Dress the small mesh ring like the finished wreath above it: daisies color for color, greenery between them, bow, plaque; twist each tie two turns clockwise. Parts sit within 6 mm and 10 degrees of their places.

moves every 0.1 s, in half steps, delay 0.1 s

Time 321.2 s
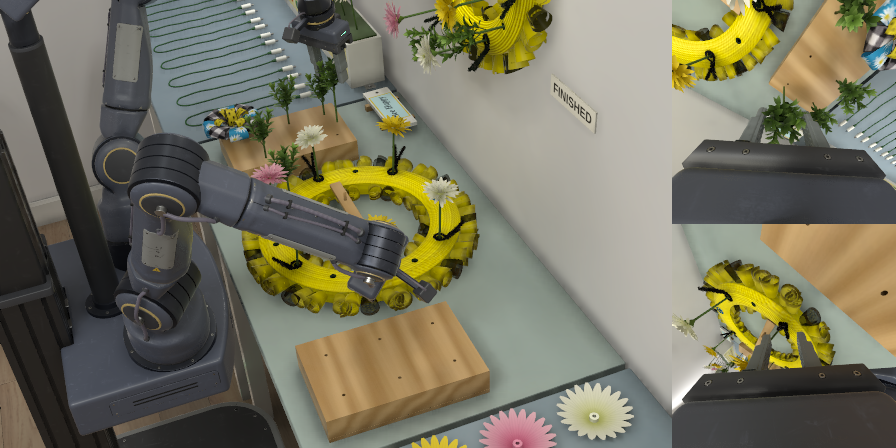C538 R490762553498574567443554438037e426675507 L474737676509599510425500566049e391674670

L513490445500534500500
L515498444500534500500
L513506442500534500500
L512512440499536498500
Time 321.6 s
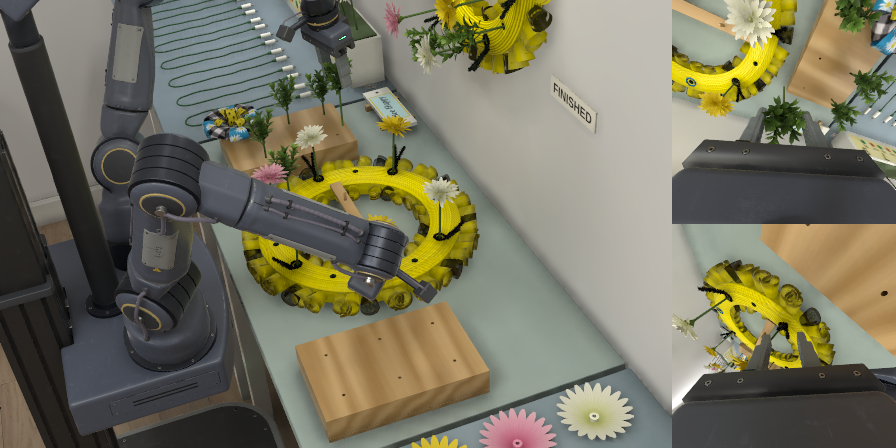C538 R490762553498574567443554438037e426675507 L478734664511599508445500584049e393674668

L511516439499534498500
L511518439500530500500
L508520448500524500500
L505518465500514500500
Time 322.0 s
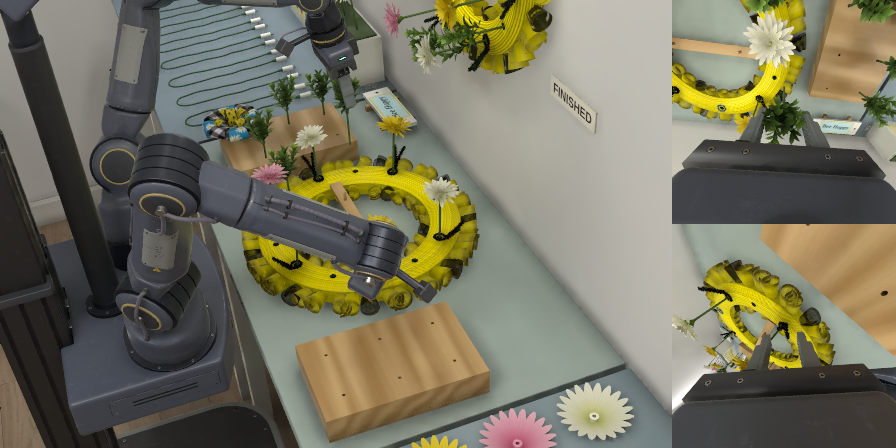C538 R490762553498574567443554438037e426675507 L481737650513599505468500595049e397675667

L503510483499506498500
L499502496
hold
L497498502500500500500
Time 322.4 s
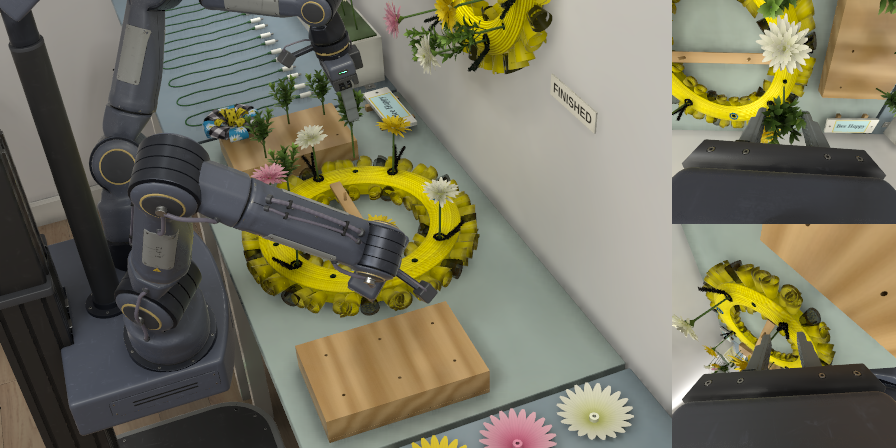C538 R490762553498574567443554438037e426675507 L482740645514599504475500597049e399675666

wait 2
L497498499
hold
L498500501
L499510503
L498522504
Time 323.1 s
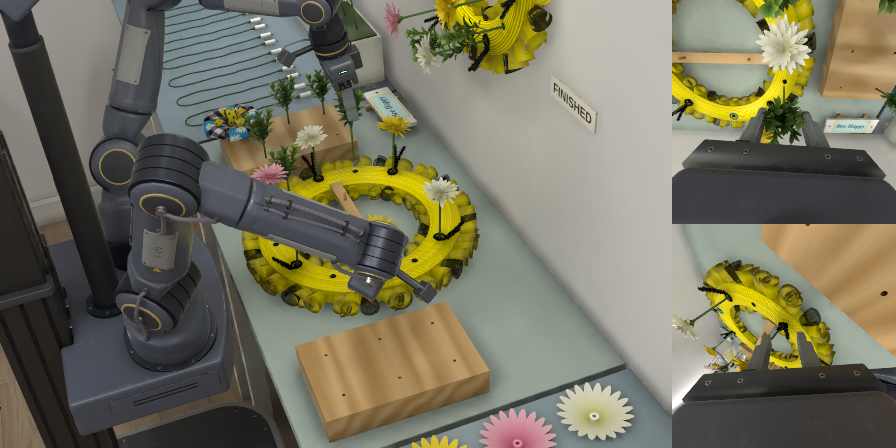C538 R490762553498574567443554438037e426675507 L482740646514599504475500597049e399675666

L497528502
L498534501e508508509
L498542501
L498550501
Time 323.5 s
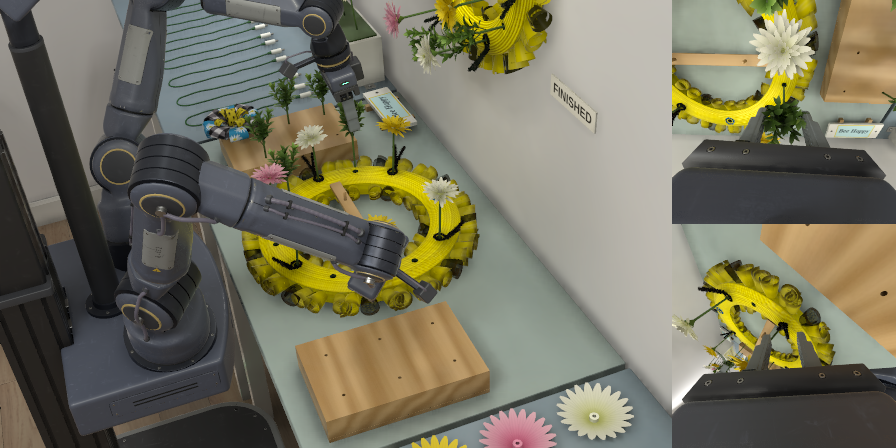C538 R490762553498574567443554438037e426675507 L482747646514599504475500597049e400676667

L497550499
L496544501
L497524502
L498508501
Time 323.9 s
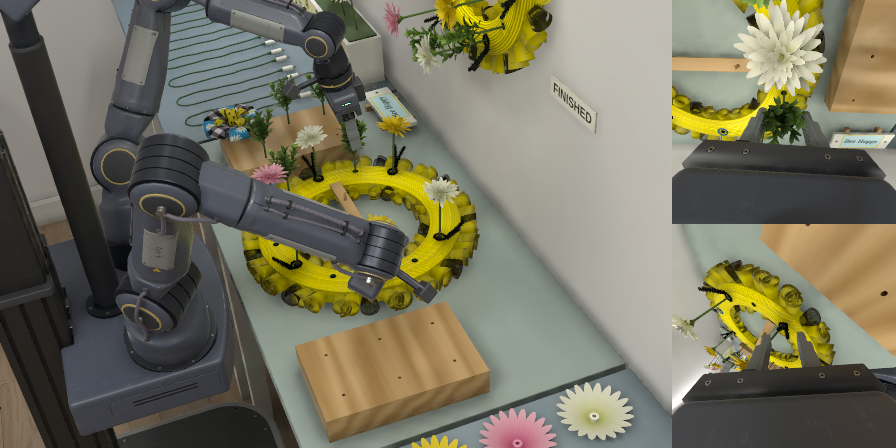C538 R490762553498574567443554438037e426675508 L482757646514599504475500597049e402678668

hold
hold
L497498499500500500516
hold
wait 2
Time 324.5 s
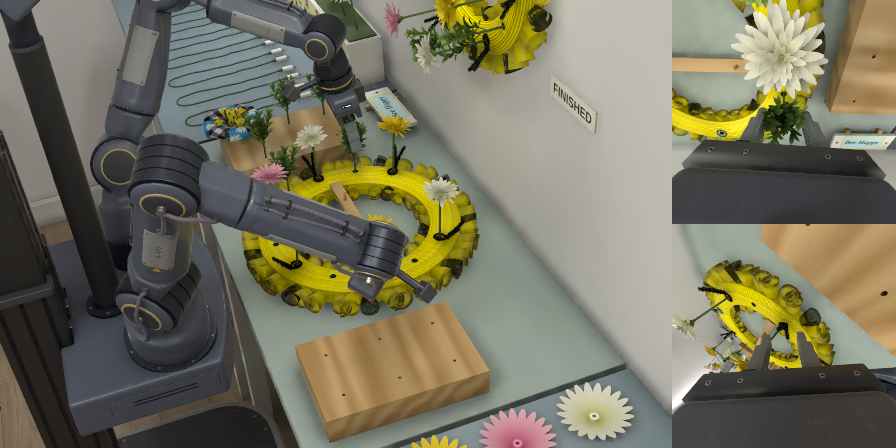C538 R490762553498574567443554438037e426675508 L482758646514599504475500597055e402678668

hold
hold
L497486499
L493464500
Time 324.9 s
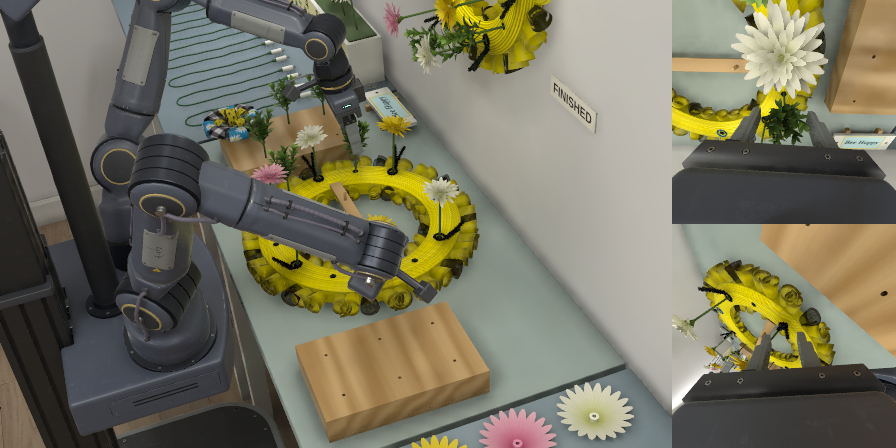C538 R490762553498574567443554438037e426675508 L482757646513599504475500597065e402678668

L488440501500498500500
L485422506500494500500
L475424524500486500500
L466436553500476500500
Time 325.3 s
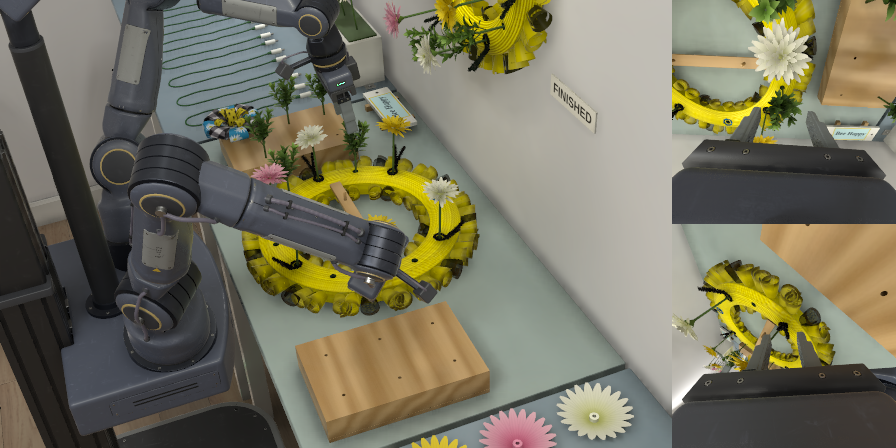C538 R490762553498574567443554438037e426675508 L479744647514599504471500596065e398676667

L463454577500468500500
L463476587500464500500
L465490593500462500500
L469500589500462500500
